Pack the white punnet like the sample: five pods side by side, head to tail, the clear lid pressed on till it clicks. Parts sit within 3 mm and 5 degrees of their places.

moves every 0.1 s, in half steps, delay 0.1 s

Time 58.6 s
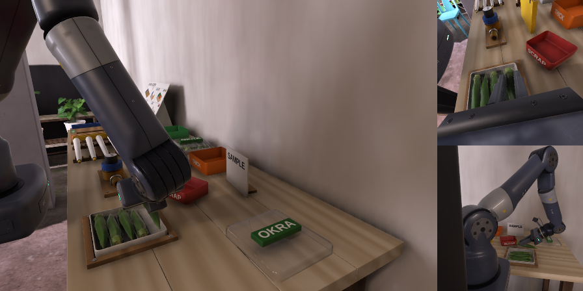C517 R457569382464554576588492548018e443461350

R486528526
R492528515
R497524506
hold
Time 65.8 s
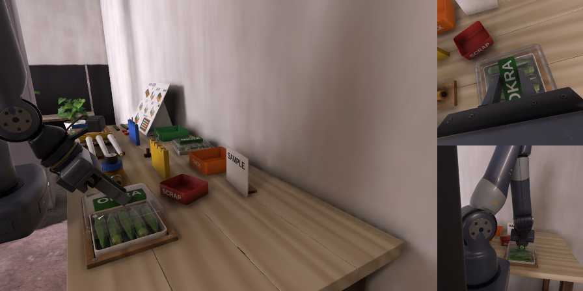C517 R449565372556577532549500413035e412436355

hold
R500498500
hold
R500502500
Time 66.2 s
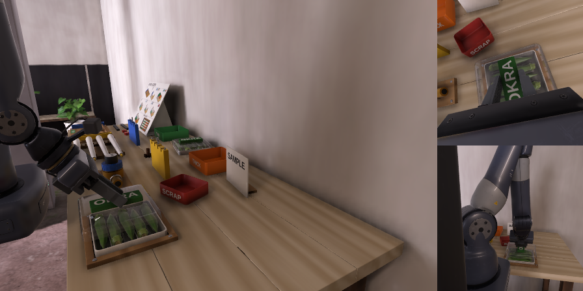C517 R448565372556577532549500413035e412436354

R508516506
R515530511501502501500
R512532508
R506524503
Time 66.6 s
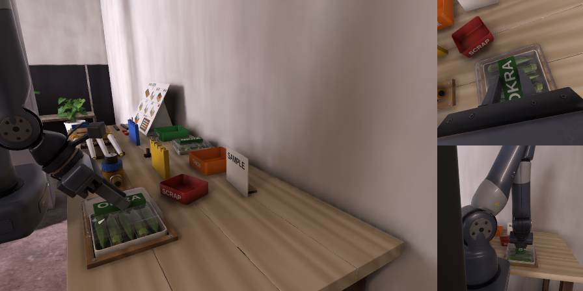C517 R450569373556577532549501413035e418439354

R501516501
R500512500
R500506500
hold
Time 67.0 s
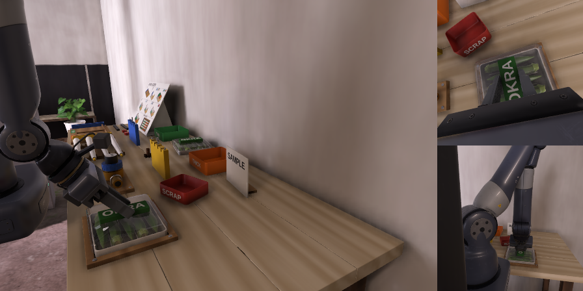C517 R450573373556577532548501413035e425444352

hold
R500508500
R500514500
R499518499
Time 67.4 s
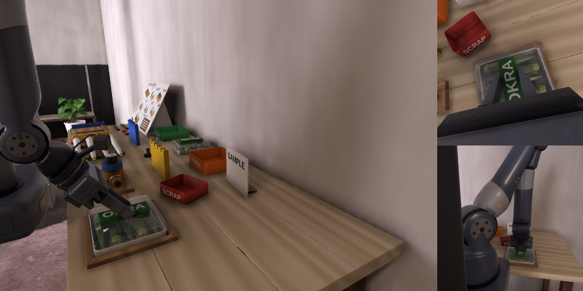C517 R451574373556576532549501413036e427445351

R499522499
hold
hold
R500510500
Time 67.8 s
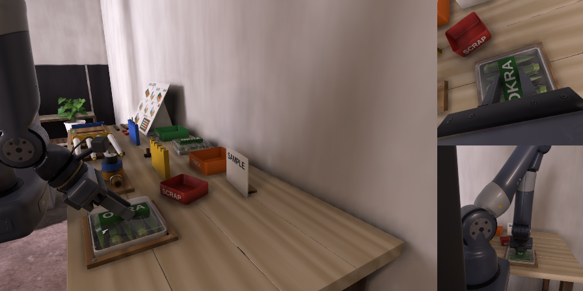C517 R450574373557575533549501413036e428446350

R499502499
R500496500
R500492500
R500492500
